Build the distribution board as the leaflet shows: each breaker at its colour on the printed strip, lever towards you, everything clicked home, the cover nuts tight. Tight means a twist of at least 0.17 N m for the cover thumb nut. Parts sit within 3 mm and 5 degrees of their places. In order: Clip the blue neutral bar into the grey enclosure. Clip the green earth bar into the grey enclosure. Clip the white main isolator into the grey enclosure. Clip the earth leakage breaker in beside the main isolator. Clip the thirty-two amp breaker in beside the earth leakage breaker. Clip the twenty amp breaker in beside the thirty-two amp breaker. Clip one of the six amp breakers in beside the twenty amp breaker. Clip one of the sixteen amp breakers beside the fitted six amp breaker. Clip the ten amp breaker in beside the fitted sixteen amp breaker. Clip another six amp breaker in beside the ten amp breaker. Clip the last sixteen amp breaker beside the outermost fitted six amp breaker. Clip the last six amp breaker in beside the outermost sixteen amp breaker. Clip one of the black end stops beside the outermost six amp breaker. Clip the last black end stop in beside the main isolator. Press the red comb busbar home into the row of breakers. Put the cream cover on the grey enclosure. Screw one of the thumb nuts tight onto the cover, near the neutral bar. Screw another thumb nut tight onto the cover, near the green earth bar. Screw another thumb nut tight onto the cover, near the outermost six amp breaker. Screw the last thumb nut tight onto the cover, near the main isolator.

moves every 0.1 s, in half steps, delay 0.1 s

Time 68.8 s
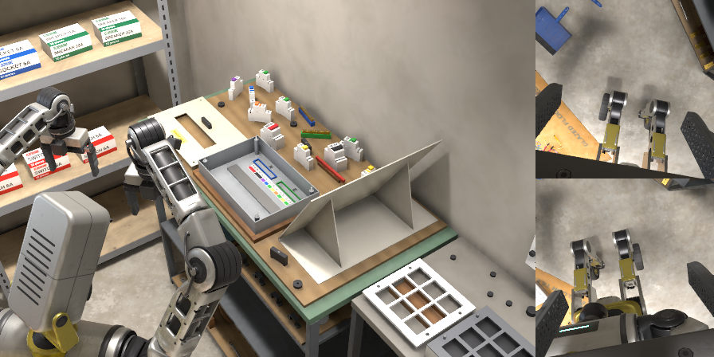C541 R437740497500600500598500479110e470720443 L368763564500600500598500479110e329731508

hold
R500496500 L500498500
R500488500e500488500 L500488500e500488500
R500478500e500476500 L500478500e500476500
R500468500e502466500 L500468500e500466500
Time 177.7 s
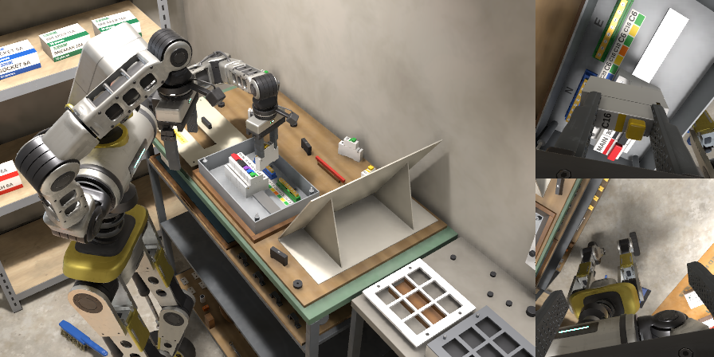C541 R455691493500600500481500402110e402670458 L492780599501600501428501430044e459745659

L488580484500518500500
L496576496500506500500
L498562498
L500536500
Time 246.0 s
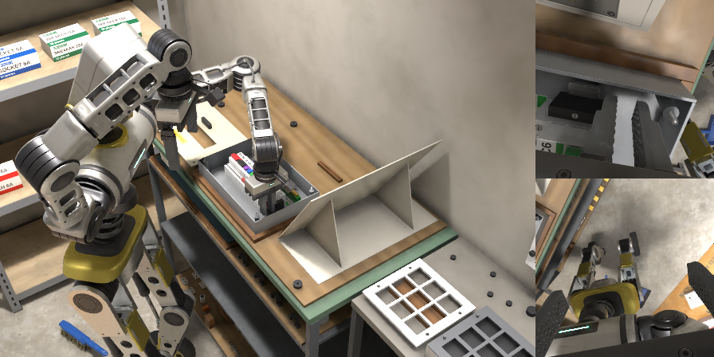C541 R455691493500600500481500402110e402670458 L493805566499600500416499446016e479735636

L488500520
L488500518
L492500510
L498500504
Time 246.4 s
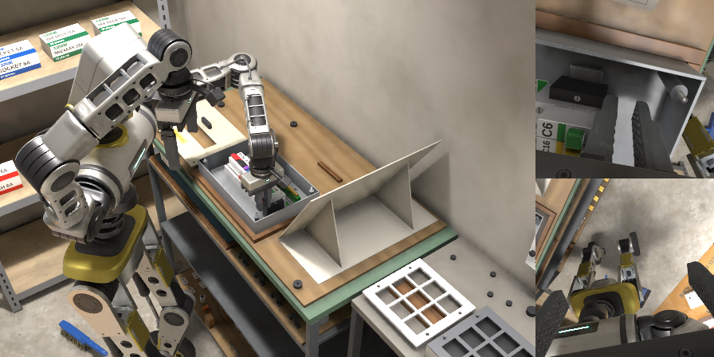C541 R455691493500600500481500402110e402670458 L490805570499600499416499446016e477735640

hold
hold
L502484496
L502470498
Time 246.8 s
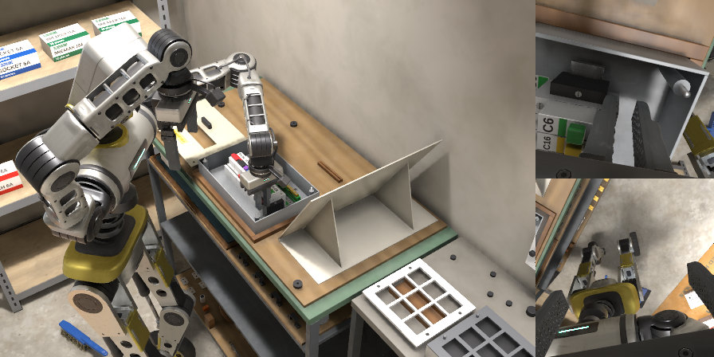C541 R455691493500600500481500402110e402670458 L490804571499600500416499446016e476735641

L486478520
L470494544
L470508544
L480520530
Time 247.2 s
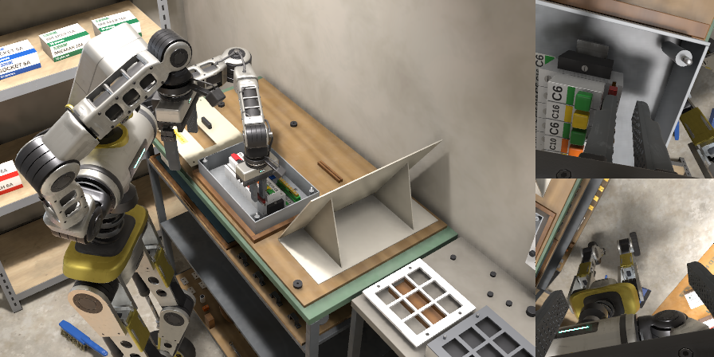C541 R455691493500600500481500402110e402670458 L486801577500600500416499446016e473734645

L490530516
L496534506
L498534504
hold
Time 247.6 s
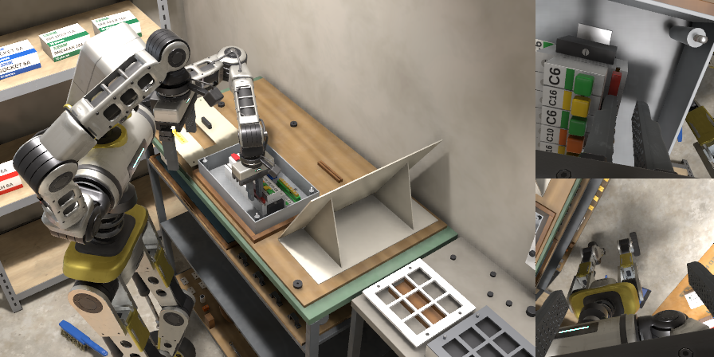C541 R454691493500600500481500402110e402670458 L485803579502600500416501446016e470735649

hold
hold
L498510504
L496486508
